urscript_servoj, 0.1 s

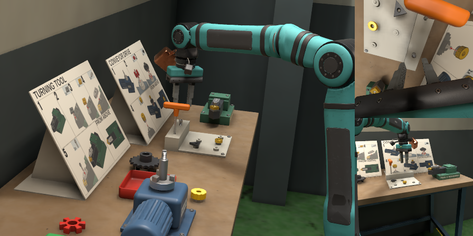R joints 25 6 91 0 83 27, 657 -278 123, 0 0 -100, 79 62 0, 37. Camera 85 1523 643, 30 -91 -29, -94 -33 7
servoj([0.4362, 0.0988, 1.5858, 0.0015, 1.4494, 0.4663])
rq_move(170)

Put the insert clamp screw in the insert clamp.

servoj([0.4363, 0.1019, 1.6198, 0.0019, 1.4138, 0.4660])
rq_move(190)
